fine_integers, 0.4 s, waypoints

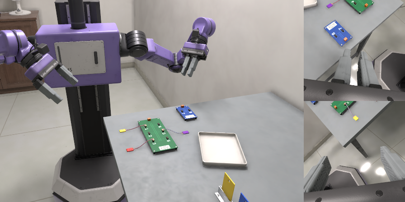R 416 -42 136, 19 66 -73, 88 -43 -17, 94. L 307 414 121, 51 -46 -73, -71 -70 -5, 17. Camera 1236 74 519, -86 18 -48, 20 98 1
41561,-4234,13588,-21842,-12640,-7157,9400,30728,41431,12085,24921,-10692,10166,1688

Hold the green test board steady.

43371,8140,10590,-26257,-8819,-7717,9400,40937,31889,13364,24961,-15981,5478,1689
